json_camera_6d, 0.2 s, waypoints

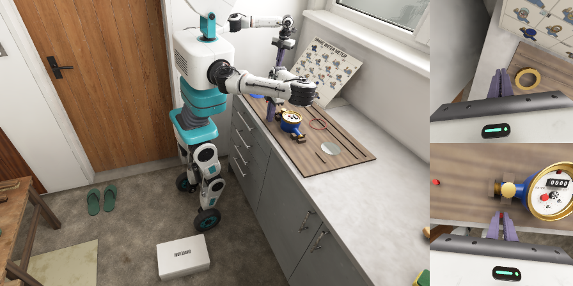R 290 -131 1311, -1 74 67, 26 65 -71, 11. L 404 -496 1565, -2 74 67, 74 46 -49, 3. Base. Camera 1719, 2 -74 -67
{"right": {"position": [0.290, -0.131, 1.311], "rotation": [0.966, -0.166, 0.199, 0.259, 0.653, -0.712], "gripper": 0.011}, "left": {"position": [0.404, -0.496, 1.565], "rotation": [0.672, -0.489, 0.556, 0.740, 0.465, -0.486], "gripper": 0.003}, "base": [0.000, 0.000, 0.000]}

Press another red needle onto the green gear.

{"right": {"position": [0.290, -0.131, 1.311], "rotation": [0.966, -0.166, 0.198, 0.258, 0.654, -0.712], "gripper": 0.008}, "left": {"position": [0.404, -0.496, 1.565], "rotation": [0.672, -0.489, 0.556, 0.740, 0.465, -0.486], "gripper": 0.007}, "base": [0.000, 0.000, 0.000]}
